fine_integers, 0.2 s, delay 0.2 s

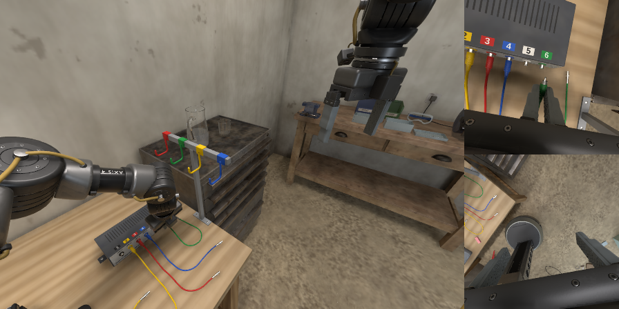R 392 -354 481, 0 0 -100, 0 -100 0, 110. L 619 81 68, 35 11 -93, 57 -82 12, 10. Base. Camera 137 -27 636, 81 -25 -53, -29 -96 0
39189,-35447,48059,-31389,14,-18,11000,61899,8093,6843,29316,9530,5946,958,0,0,0

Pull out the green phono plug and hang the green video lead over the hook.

39109,-35348,48121,-31402,14,-33,11000,62338,8146,15505,26314,8480,5162,0,-1,0,1
